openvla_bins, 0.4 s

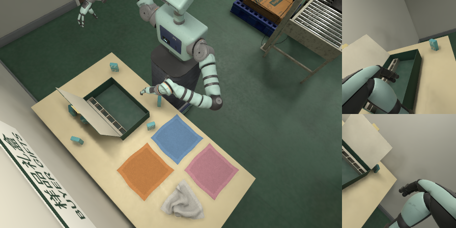R -481 -545 1149, -7 41 91, -69 64 -34, 81, tips 13 -10 103, 18 89 104, 3 90 105. L -130 -131 1213, -12 15 98, 99 1 12, 81, tips 13 10 103, 18 -89 104, 3 -90 105. Base. Camera 1257, 7 -41 -91

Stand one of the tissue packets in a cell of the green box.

128 128 128 128 128 128 255 128 128 128 128 128 128 128 128 128 155 151 155 114 108 148 255 128 128 128 128 128 128 128 128 128 128 128 128
